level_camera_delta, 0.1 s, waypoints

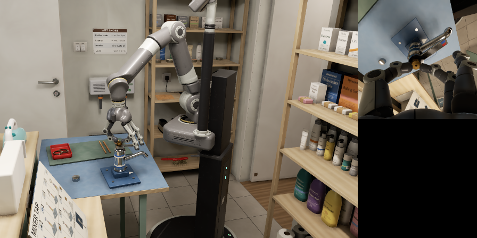R -249 645 1487, 3 100 -1, 97 -4 -24, 15, tips 0 -23 158, 30 95 176, 0 15 160, -30 94 176. Base. Camera 834, 2 33 94, 100 -5 0

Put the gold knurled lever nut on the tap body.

R498502501500550500485t500505497i500500500m500493496r500501500 B500500500
